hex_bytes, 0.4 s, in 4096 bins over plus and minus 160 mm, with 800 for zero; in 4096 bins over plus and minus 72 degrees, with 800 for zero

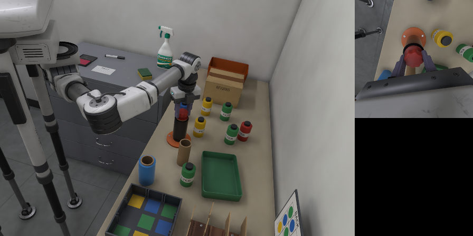R 85 593 797, 1 100 -1, 90 0 43, 41. Base. Camera 742, 7 61 79, 99 -11 0

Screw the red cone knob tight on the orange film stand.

8008018008077FFAB3B6A800800800
